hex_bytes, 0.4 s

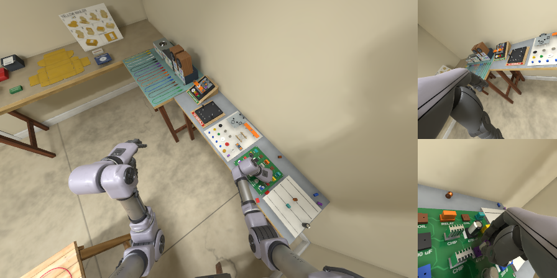R 335 877 172, 14 99 -2, 96 -14 -22, 5, tips 13 39 123, 22 60 126, 5 59 126, -12 43 56, -28 40 51. L -290 556 178, -7 100 6, -5 6 -100, 96, tips 15 12 123, 26 -105 124, 5 -106 125, -16 -106 122, -40 -102 103. Base. Head -6 64. Camera 930, 0 90 43, 100 0 0

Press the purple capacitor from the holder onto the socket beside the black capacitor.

7F27E183E7A980A82CFFF800800800800800800800800800800800800800800800800800800800800800000800800800800800800800800800800800800800800800800800800800800
